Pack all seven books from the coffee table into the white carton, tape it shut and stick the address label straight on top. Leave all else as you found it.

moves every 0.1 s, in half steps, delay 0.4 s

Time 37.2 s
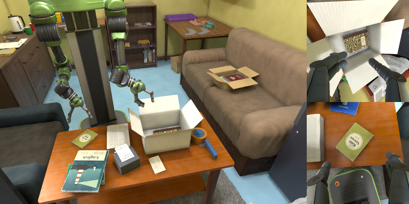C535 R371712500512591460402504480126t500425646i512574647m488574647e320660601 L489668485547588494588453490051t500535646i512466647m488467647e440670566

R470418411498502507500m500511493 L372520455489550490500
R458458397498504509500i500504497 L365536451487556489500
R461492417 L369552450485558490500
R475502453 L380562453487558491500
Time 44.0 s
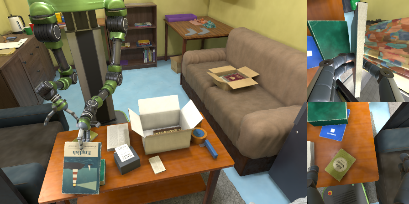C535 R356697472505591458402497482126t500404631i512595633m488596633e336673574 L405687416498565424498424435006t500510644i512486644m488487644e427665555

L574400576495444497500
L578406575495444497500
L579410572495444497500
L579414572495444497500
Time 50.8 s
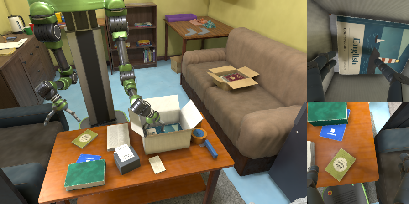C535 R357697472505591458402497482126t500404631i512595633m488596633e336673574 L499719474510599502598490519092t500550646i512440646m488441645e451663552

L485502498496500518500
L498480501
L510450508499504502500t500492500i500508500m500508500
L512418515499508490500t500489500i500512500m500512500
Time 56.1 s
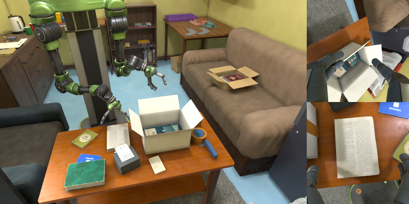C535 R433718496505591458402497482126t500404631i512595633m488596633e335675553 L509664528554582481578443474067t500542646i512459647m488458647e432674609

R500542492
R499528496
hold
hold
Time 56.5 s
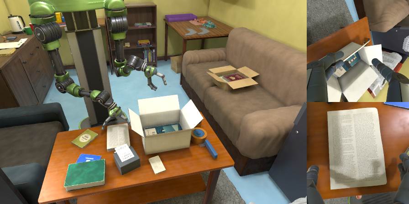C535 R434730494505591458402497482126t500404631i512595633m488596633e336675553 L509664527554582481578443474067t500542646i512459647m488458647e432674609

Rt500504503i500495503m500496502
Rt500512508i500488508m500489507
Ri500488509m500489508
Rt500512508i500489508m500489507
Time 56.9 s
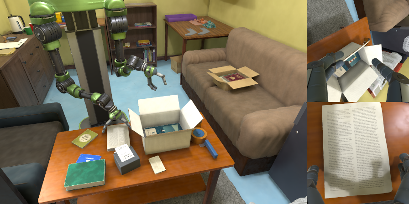C535 R434734493505591458402497482126t500404631i512595633m488596633e337675552 L509664527554582481578443474067t500542646i512459647m488458647e432674609

Rt500504503i500494504m500494504
Rt500501500
Rt500510504i500491503m500492503
Rt500520507i500484505m500485505
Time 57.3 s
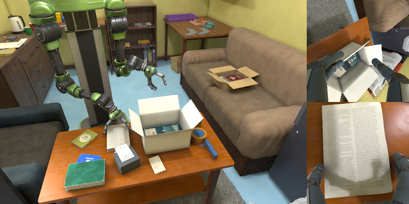C535 R434734493505591458402497482126t500414638i512585641m488586640e337675552 L509664527554582481578443474067t500542646i512459647m488458647e432674609

Rt500531510i500477507m500477507
Rt500532509i500477506m500477507
Rt500531509m500477507
Ri500477506
Rt500530509
Rt500529509i500479506m500478507
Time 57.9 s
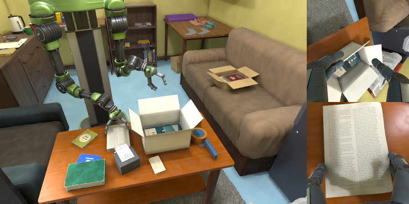C535 R434734493505591458402497482126t500418640i512576644m488578643e337675552 L509664528554582481578443474067t500542646i512459647m488458647e432674609

Rt500528509
hold
R495504503500498500500t500526509i500480506m500479507
R481504524500494500500m500480506
R463504549500486500500t500525508i500481505
R450504575500480500500t500524508i500482505m500481506
R441504588500478500500t500523508i500483505m500482506
R441504588500478500500t500522508
R446504578502478501500t500521508i500484505
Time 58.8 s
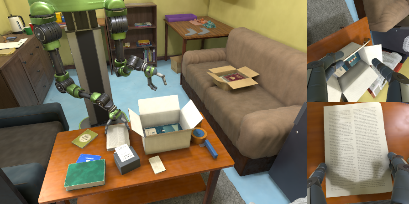C535 R433734494506590458402497480126t500418640i512576645m488579643e336675553 L509664527554582481578443474067t500542646i512459647m488458647e432674609

R463504555m500483506
hold
Rt500519507i500486505m500484506
R497504505500498500500t500518507
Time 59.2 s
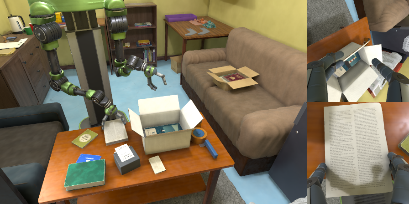C535 R424734508511590458405497468126t500418640i512576644m488579643e323674558 L509664528554582481578443474067t500542646i512459647m488458647e432674609

Rt500517506i500487504m500485505
R497504503t500521507i500483505m500481506
Rt500528508i500478506m500476507
Rt500527508i500479506
Rt500513505i500490503m500489504 L490506503500502500500
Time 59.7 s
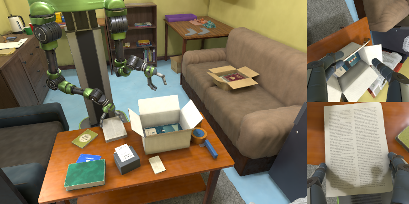C535 R420733513513590459407497464126t500418641i512577644m488580643e317673560 L509664527554582481578443474067t500542646i512459647m488458647e432674609

Rt500499500i500501500m500501500 L479512506499506498500
Rt500498499i500502500m500502499 L455528510499512496500
Rt500497498i500503500m500502498 L427548513497518495500
R499498502t500497497i500503499m500503497 L403568515495524495500
R501484502t500491494i500509494m500508494 L386580516493528496500
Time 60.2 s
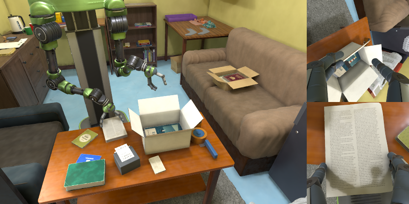C535 R420733513513590459407497463126t500419641i512576644m488579643e317673560 L509664528554582481578443474067t500542646i512459647m488458647e431674609

R500464500500502500500t500487492i500515489m500510493 L378586518492530494500
R498446499t500491495i500512491m500508495 L377588518494532493500
R477440485504514499500t500498499m500505497 L377590518494532493500
R443446465508534498500t500502501i500502498 L376590516492532494500
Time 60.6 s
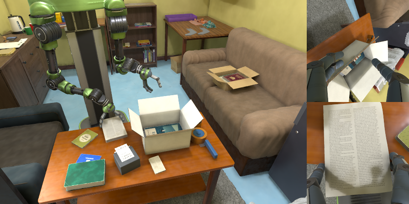C535 R420734513513590459407497463126t500415638i512580644m488582641e317673560 L498671529554580475574440468067t500542646i512459647m488458647e428671623

R412456449514552498500 L376588516492532494500
R393464441516562498500 L378586516492532494500
R386468437516566498500t500506505i500492506m500492506 L380586515495532495500
R383470434516568498500t500512509i500487509m500488509 L379588513495532495500
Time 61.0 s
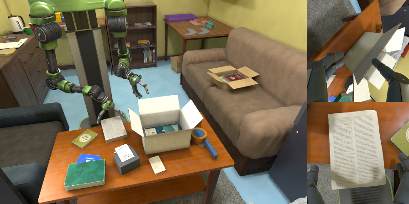C535 R419726513512591460406497465126t500404632i512593634m488592635e316673561 L478685532552577463564436458067t500542646i512459647m488458647e438662645

R381470432516570500500t500513508m500488508 L379590513495532495500
R380470430516570500500t500514509i500488508m500486508 L377592512494530493500
R386472435515566500500t500513505i500489505m500486505 L378592508494530493500
R403478445513556501500t500505502i500499501m500499501 L377594504494530493500
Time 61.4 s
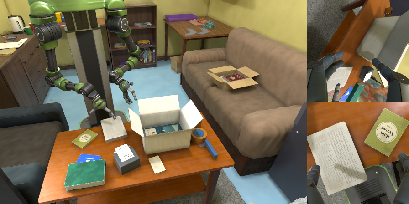C535 R403719504502594466400501497126t500407634i512592635m488591635e312671568 L457699534547573450553431450067t500542646i512459647m488458647e466658643

R428486461508542500500t500508503i500493503m500493503 L382596500497530495500
R459494478t500503501i500495501m500496501 L389594494497530495500
R481498491502510501500t500510503i500494502m500490503 L406584490497526497500
Rt500522504i500487504m500483504 L432568485497520497500
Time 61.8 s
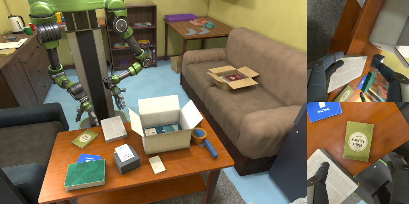C535 R383713492491597477407500536126t500424645i512577645m488575646e316670577 L437714536540568439540427444067t500542646i512459647m488458647e478663621

Rt500498499i500499500m500501499 L459548484499512498500
Rt500500499i500496501m500499500
Rt500488496i500505497m500508497
L500504500500502500500
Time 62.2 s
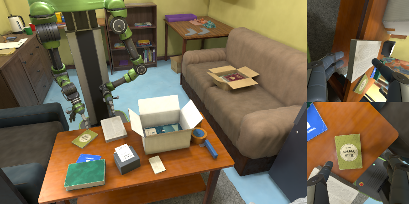C535 R374711488488598483415498552121t500431647i512570647m488568648e320670578 L418729535531565430527424441067t500542646i512459647m488458647e469669607

Rm500505498 L500502500
hold
hold
hold
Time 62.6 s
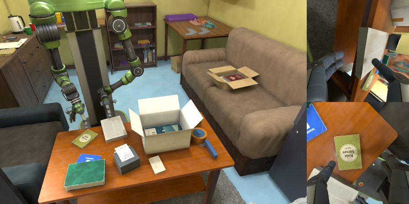C535 R374711488487598483415498552113t500435647i512566648m488565648e320670578 L413735532528564429523423440067t500542646i512459647m488458647e464671605

L505504488
L510504475
L515504463
L515504457
L517502454
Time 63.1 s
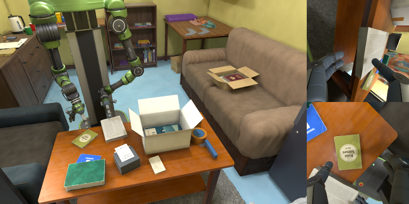C535 R374711488487598483415498552123t500430645i512570646m488569646e320670578 L413735532528564428523423440067t500542646i512459647m488458647e464671605

L517502456t500496500i500504500m500504500
L515502463t500495500i500505500m500505500
L511502472t500495500i500505500m500505500
L506500482t500495500i500505500m500505500
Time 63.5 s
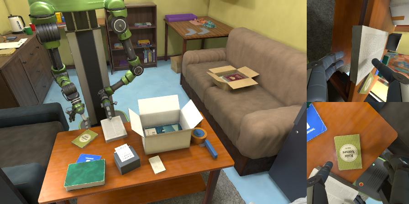C535 R374711487487598483415498552123t500430645i512570646m488570646e320670578 L415735526528564429523423440067t500542646i512459647m488458647e463671609

Lt500495500i500505500m500505500
Lt500495500i500505500m500505500
Lt500495500i500505500m500505500
Lt500495500i500505500m500505500
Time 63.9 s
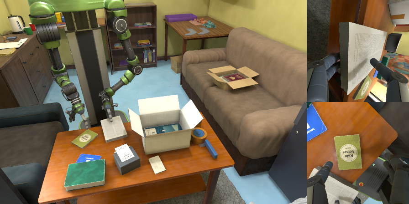C535 R374711487487598483415498552123t500430645i512570646m488570646e320670578 L417735520528564429523423440057t500538646i512463647m488463647e460671612

Lt500495500i500499500m500501500
Lt500495500i500499500m500499500
Lt500495500m500499500
Lt500495500
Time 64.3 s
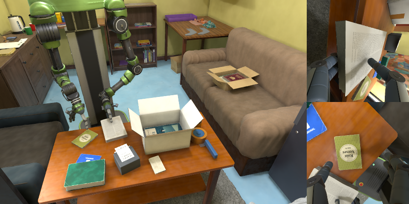C535 R374711488487598483415498552123t500430645i512570646m488570646e320670578 L418735519528564428523423440046t500532646i512468647m488468647e459671612

Lt500495500
Lt500495500
Lt500495500
Lt500499500i500501500m500501500
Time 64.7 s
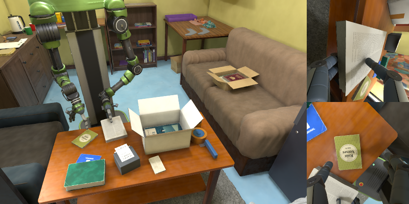C535 R374711487487598483415498552123t500430645i512570646m488570646e320670578 L418735519528564428523423440040t500525646i512468647m488468647e459671612

L500494500t500488495i500511498m500511498
L500484500t500478489i500520495m500520495
L501466496t500472485i500525492m500525492
L502450493t500476487i500521493m500522493
L505434488t500477489i500522493m500522493
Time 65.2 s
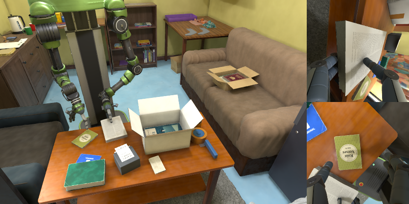C535 R374711487487598483415498552123t500430645i512570646m488570646e320670578 L418735519528564428523423440036t500521646i512468647m488468647e459671612

L508422483502500501500t500480491i500522493m500523493
L511410472i500523493
L516398460i500522493
L521392447t500479490i500522493m500522493
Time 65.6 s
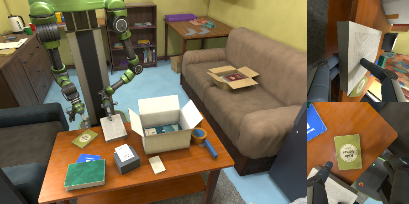C535 R374711487487598483415498552123t500430645i512570646m488570646e320670578 L418729518528564428523423440022t500512641i512473645m488473646e461671614

L524390436
L523384438
L518376452t500477488i500519494
L497368466496498499500
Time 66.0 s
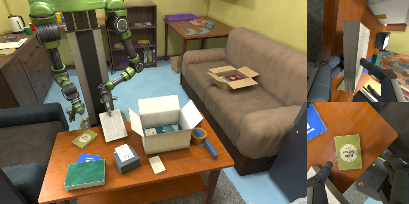C535 R374711487487598483415498552123t500430645i512570646m488570646e320670578 L420713513527565429523424439018t500512642i512476645m488477645e462669619

L466364472496492499500
R516514492 L447360471495484497500
R543534474 L446358467497476497500
R553540467 L461356463497470497500
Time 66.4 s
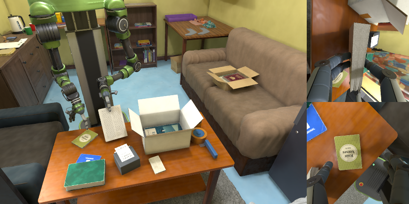C535 R374711487487598483415498552123t500430645i512570646m488570646e320670578 L424694504527566430524425439019t500514644i512478645m488478645e457670622

R539530477 L479354458497464497500
R520514490 L498354455497458497500
L515358455497452497500
L536374457497448497500
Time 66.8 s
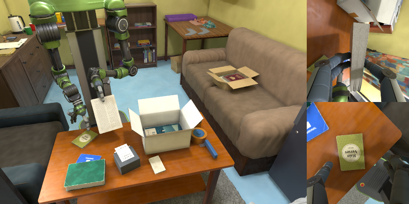C535 R378714485487598483415498552123t500430645i512570646m488570646e321671575 L416670498535564432529424442018t500513644i512478645m488478645e449673610

L561394457497446495500
L586418459497446495500
L608442463497446495500
L626466467497446495500
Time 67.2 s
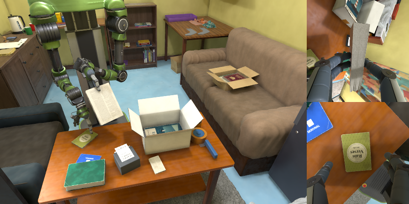C535 R381717483487598483415498552123t500430645i512570646m488570646e323672571 L417646490551564442541423451018t500513644i512478645m488478645e430674588

L639484469496446493500
L646498472496446493500
L650510473496446493500
L652518474497448495500
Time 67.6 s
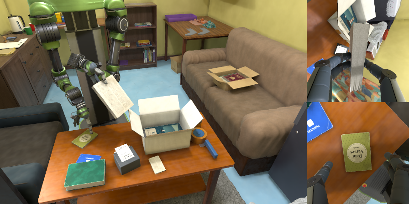C535 R381717483487598483415498552123t500430645i512570646m488570646e323672571 L432633483568563461553422467018t500513644i512478645m488478645e419669569

L652526474497450495500
L651532476497452495500
L650538479498452494500
L642546483498458494500
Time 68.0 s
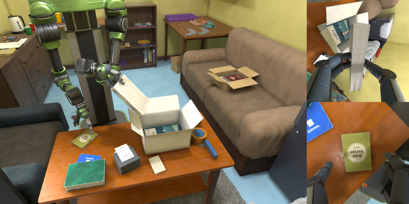C535 R381717483487598483415498552123t500430645i512570646m488570646e323672571 L457633479578560484559420485018t500513644i512478645m488478645e423665558

L628554491498468494500
L595548498499480496500
R499500502 L554532500
hold
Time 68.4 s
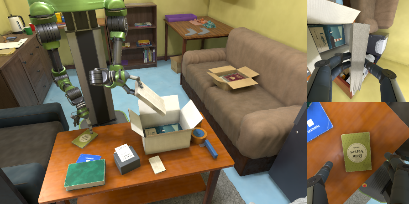C535 R381717483487598483415498552123t500430645i512570646m488570646e323672571 L482638475580559507559419503018t500513644i512478645m488478645e432661548

hold
hold
hold
R500516500 L505512503498500499500
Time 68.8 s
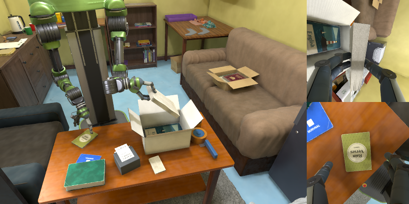C535 R382717483487598483415498552123t500430645i512570646m488570646e323672571 L498646474580558517557419511018t500513644i512478645m488478645e439659544

R498532501 L514528507499500502500
R498556499 L531560508498500509500
R497572497 L546588510498500515500
R495576495 L559612513495500520500
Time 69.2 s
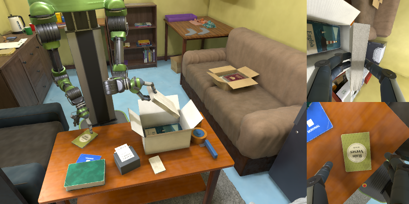C535 R381717483487598483415498552123t500430645i512570646m488570646e323672571 L498646474580558516557419511018t500513644i512478645m488478645e440659544

R495570495 L564624516495500522500
R495558497 L560622517495500522500t500475486i500518494m500518494
R498544499t500505500i500495500m500495500 L552612515494500518500
R498528499t500512500i500487500m500488500 L536594511497500511500
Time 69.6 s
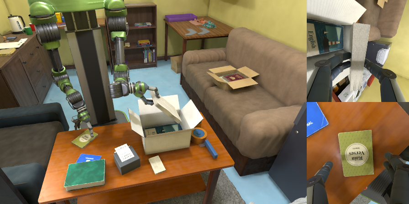C535 R381726482487598484415497552123t500430645i512570646m488570646e323672571 L503657475576564515562423512018t500513644i512478645m488478645e442660546

Rt500512500i500488500m500488500 L520576507
Rt500508501i500494501m500494501 L509558504
Rt500518502i500488502m500487502 L502544501
Rt500522502i500484502m500483502 L492540500
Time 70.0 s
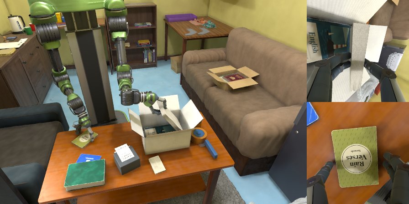C535 R380735482487598484415497552116t500433646i512566646m488566647e324672571 L513677477567573514572432514018t500513644i512478645m488478645e446662551

Rt500522501i500483502m500482502 L481542497498500501500t500481490i500514496m500514496
Ri500483502 L472548497t500494498i500505499m500505499
R499506504500498500500t500524499i500479500m500480500 L470548496499500502500t500502501i500500499m500500499
R498506515498486501500m500479500 L470540496500500506500t500504501i500499499m500499499
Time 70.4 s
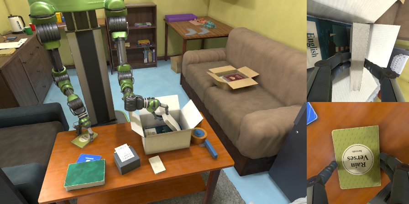C535 R380736481487598483415498552098t500443646i512558647m488559647e324673571 L516688478566574513573433514018t500513644i512478645m488478645e447663552

R495506528498470501500t500524499i500479500 L472530497499500511500t500502500i500501499m500502499
R493506543498452501500t500522500i500482501m500482501 L476522496497500513500t500502500i500501500m500501500
R491506552498438501500t500518501i500486501m500486501 L476522496496500518500t500506501i500497500m500497500
R492506556498430499500t500514501i500489501m500489501 L481528497495500522500t500518501i500488500m500488500
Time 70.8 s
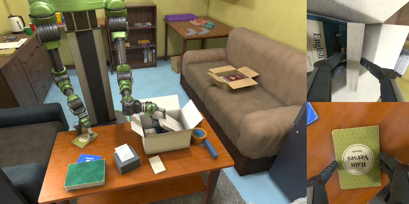C535 R380736481487598483414498552096t500444646i512557647m488558647e324673571 L511695477565575513573434515021t500513644i512475645m488475646e446663552

R493506558498428499500t500511501i500492501m500491501 L487538497493500529500t500511501i500493500m500493500
R493504558498428499500t500509501i500493501m500492501 L494548500493500535500t500514500i500487500m500487500
R493504558498428499500t500508501m500493501 L496552501491500537500t500508500i500490500m500491500
R493504558498428499500t500508501 L498550501492500533500t500510500i500488500m500488500
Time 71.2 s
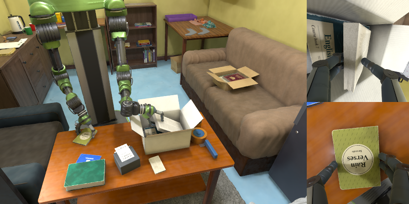C535 R380736488491597479404497527097t500443645i512556647m488557647e321671575 L507700476559580512578440516030t500519644i512471646m488471646e445663552

R492504556498430499500 L501544502495500526500t500508501i500490500m500490500
R493504552498436499500t500509501 L504536501496500518500t500509501i500490500m500490500
R493504543498446499500i500492501m500492501 L507530502497500513500t500509500i500490499m500491499
R496504530499464498500 L509528504498500509500t500508500i500492499m500492499
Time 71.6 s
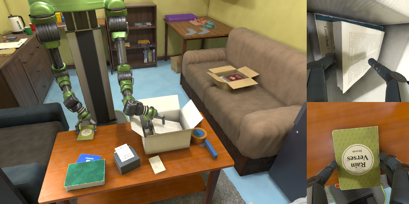C535 R379736497501597475401497486098t500442645i512557647m488558647e320669582 L505708476543590509588457518062t500535645i512456646m488456646e447663552

L509528504498500507500t500509500i500491499m500491499
R500504508502492499500t500509501 L509528502498502507500t500507500
L509528502498500507500t500508500i500493500m500493500
L509528502498500507500t500506500i500498501m500498501
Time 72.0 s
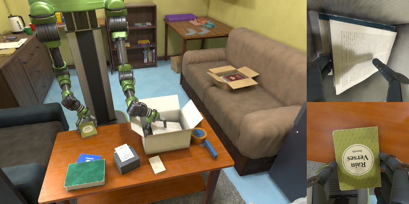C535 R378736504510596475412497453098t500443645i512557647m488558647e320667586 L506714476533594507592466519086t500545646i512442646m488443646e449663552

L505528503498500509500i500505502m500505502
L487524499498500515500i500510501m500510501
L472514495497500519500i500510501m500509501
L469498494496500516500
